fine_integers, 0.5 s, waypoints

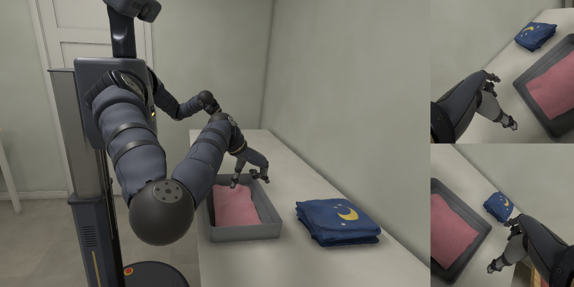R 435 -202 237, 4 1 -100, 99 13 4, 70, tips 15 -12 123, 15 103 125, 7 43 74, -10 40 66, -21 39 59. L 438 174 237, 4 0 -100, -99 15 -4, 72, tips 15 13 123, 15 -106 123, 6 -44 74, -10 -40 66, -21 -39 60. Base. Camera 224 -797 592, 15 93 -35, 99 -14 4
43502,-20227,23745,20541,23453,438,7036,1494,-1215,12295,1507,10311,12456,665,4331,7385,-989,4015,6597,-2144,3911,5937,43758,17439,23732,-20311,23615,-417,7223,1502,1260,12284,1543,-10561,12347,622,-4367,7430,-969,-4029,6579,-2132,-3914,5952,0,0,0

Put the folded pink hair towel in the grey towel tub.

done
